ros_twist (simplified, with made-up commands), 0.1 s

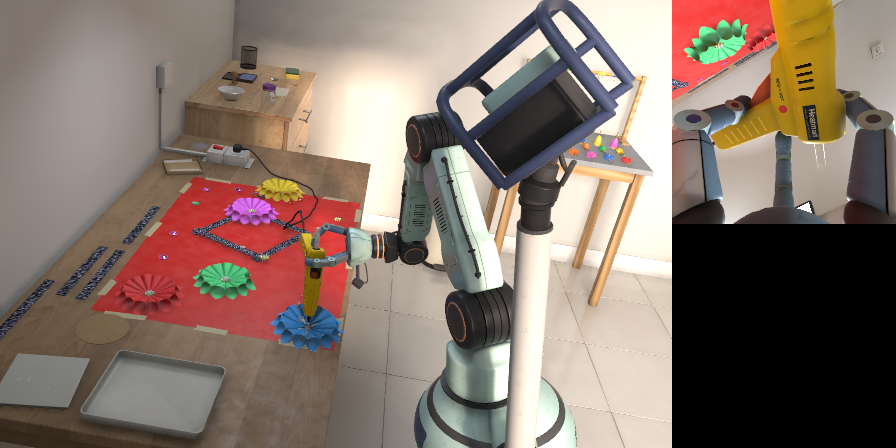R 345 -282 930, 98 19 -12, 0 53 85, 63, tips 0 -48 146, 53 31 148, -8 4 129. Base. Camera 222 1124 1722, 4 -89 -45, -99 -11 13

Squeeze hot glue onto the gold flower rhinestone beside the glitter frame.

twist: {linear: {x: -0.001, y: 0.022, z: 0.000}, angular: {x: 0.00, y: 0.00, z: 0.00}}
gripper: {position: 0.035}
thumb: {thumb_x: 0.000, thumb_y: -0.050, thumb_z: 0.020}
index: {index_x: 0.080, index_y: 0.040, index_z: 0.010}
middle: {middle_x: -0.030, middle_y: 0.020, middle_z: 0.030}
cmd_vel: {linear: {x: 0.000, y: 0.000}, angular: {z: 0.00}}
